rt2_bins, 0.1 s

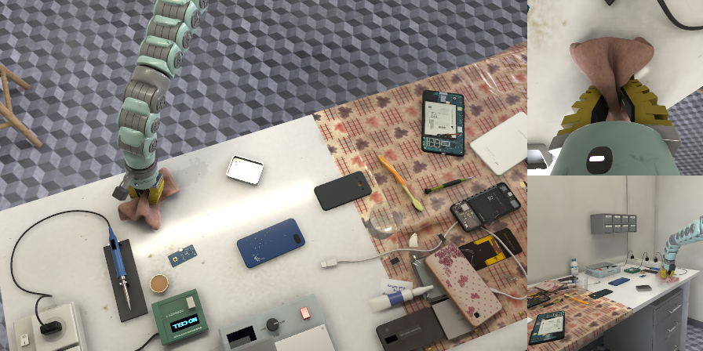R 771 10 24, 26 4 -97, 20 -98 1, 12. Camera 1085 455 1140, -39 -18 -91, -42 91 1

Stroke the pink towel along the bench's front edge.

0 128 129 128 128 128 128 226
